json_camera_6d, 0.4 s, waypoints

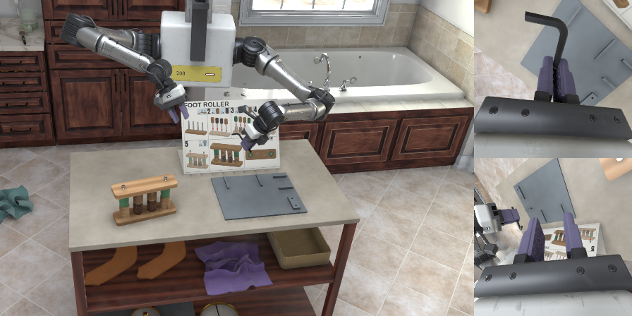R -196 -144 1868, 39 87 29, -91 34 22, 28. L 36 -48 1984, -49 61 63, 70 -15 70, 6. Base. Camera 1281, 9 -84 -54
{"right": {"position": [-0.196, -0.144, 1.868], "rotation": [-0.094, 0.351, -0.932, -0.914, 0.340, 0.221], "gripper": 0.028}, "left": {"position": [0.036, -0.048, 1.984], "rotation": [-0.516, -0.781, 0.353, 0.702, -0.149, 0.696], "gripper": 0.006}, "base": [0.000, 0.000, 0.000]}

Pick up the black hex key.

{"right": {"position": [-0.166, -0.199, 1.853], "rotation": [-0.347, 0.311, -0.885, -0.789, 0.414, 0.455], "gripper": 0.028}, "left": {"position": [-0.054, -0.086, 1.898], "rotation": [-0.535, -0.842, 0.070, 0.493, -0.243, 0.836], "gripper": 0.000}, "base": [0.000, 0.000, 0.000]}
